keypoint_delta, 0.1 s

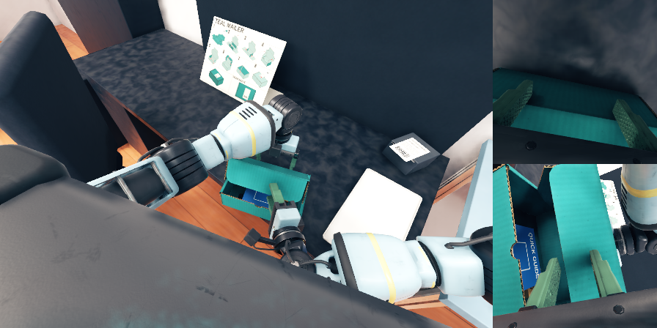R 70 496 275, -15 22 96, 7 -97 24, 39. L 96 568 433, -2 100 -6, 93 -1 -35, 103. Base. Head 21 53. Camera 1383, 0 80 60, 100 0 0

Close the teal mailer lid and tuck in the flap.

R502496503497513491499524497 L500500500499500498500499499 B500500500
